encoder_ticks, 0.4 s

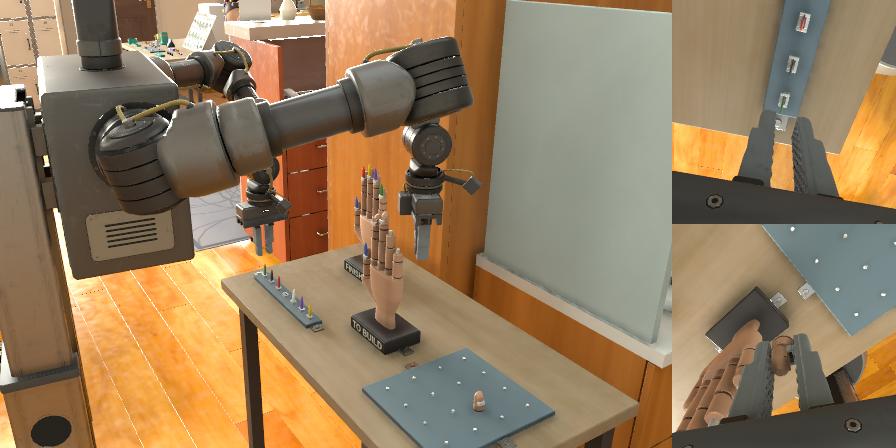R joints 106 16 -114 92 -70 14 6, 552 -140 232, 0 0 -100, -35 -94 0, 17. L joints 91 42 -124 126 -61 -19 87, 377 290 86, 0 0 -100, -99 -13 0, 15. Torso joints 789. Base. Camera -26 -1089 749, 36 85 -39, 92 -40 -1
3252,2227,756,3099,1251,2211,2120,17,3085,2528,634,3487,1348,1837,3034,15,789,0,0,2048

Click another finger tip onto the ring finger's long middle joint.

3331,2143,771,3091,1242,2296,2701,0,3084,2529,634,3486,1349,1836,3033,15,790,0,0,2048
